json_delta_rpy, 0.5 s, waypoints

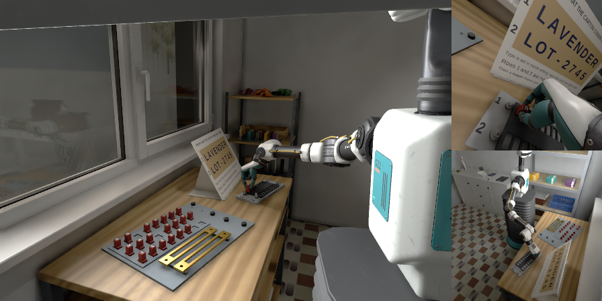R 394 -743 54, 0 0 -100, 90 -44 0, 4, tips 15 32 125, 16 59 126, 6 43 70, -9 40 62, -22 39 56. Base. Camera 280 516 544, 17 -95 -25, -98 -18 2

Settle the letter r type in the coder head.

{"arm": {"position": {"x": -1.6, "y": 0.7, "z": 35.6}, "rotation": {"roll": -0.1, "pitch": 0.0, "yaw": 0.0}, "grip": 0.00, "thumb": {"thumb_x": 0.8, "thumb_y": 5.7, "thumb_z": -1.2}, "index": {"index_x": 0.7, "index_y": -5.4, "index_z": -1.5}, "middle": {"middle_x": -0.1, "middle_y": -0.1, "middle_z": -0.3}, "ring": {"ring_x": 0.0, "ring_y": -0.2, "ring_z": 0.6}, "little": {"little_x": 0.2, "little_y": 0.0, "little_z": 0.5}}, "base": {"forward": 0.0, "left": -0.2, "turn_left": 0.0}}
